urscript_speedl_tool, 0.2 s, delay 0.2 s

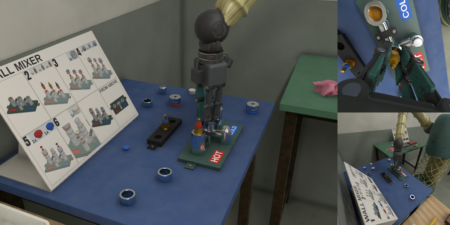R 102 444 883, 0 100 0, 45 0 -89, 18. Camera 1390, -1 45 89, 100 1 0

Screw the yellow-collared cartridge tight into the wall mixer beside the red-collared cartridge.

speedl(in_tool([0.004, 0.001, 0.000, 0.00, 0.01, -2.02]), a=5)
rq_move(184)
